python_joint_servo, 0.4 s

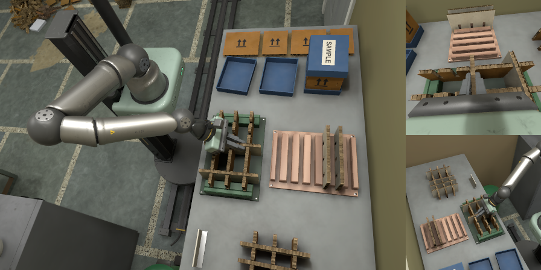R joints 108 66 78 140 -129 28 -119, 436 -228 936, 74 0 -68, 0 -100 0, 9. Torso joints 542. Camera 557 -599 1797, -26 41 -88, 96 17 -21
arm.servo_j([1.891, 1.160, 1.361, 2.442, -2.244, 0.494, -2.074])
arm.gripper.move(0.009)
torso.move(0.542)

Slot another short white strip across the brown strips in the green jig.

arm.servo_j([1.895, 1.162, 1.359, 2.443, -2.246, 0.494, -2.076])
arm.gripper.move(0.021)
